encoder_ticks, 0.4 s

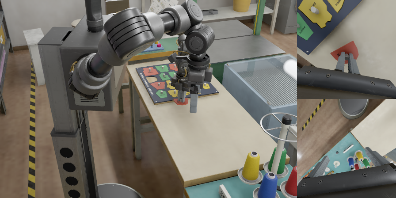R joints 147 37 -124 115 -76 41 167, 439 -295 434, 0 0 -100, 13 99 0, 110. L joints 85 43 -111 123 -71 -16 44, 399 281 65, 0 0 -100, 84 -54 0, 11. Torso joints 781. Base. Camera 384 -1244 1033, -9 84 -54, 100 10 -1
3721,2470,636,3361,1184,2515,3952,110,3012,2540,790,3442,1236,1868,2554,11,781,0,0,2048

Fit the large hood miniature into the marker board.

3721,2470,636,3361,1183,2515,3951,110,3000,2669,790,3486,1243,1845,2679,0,781,0,0,2048
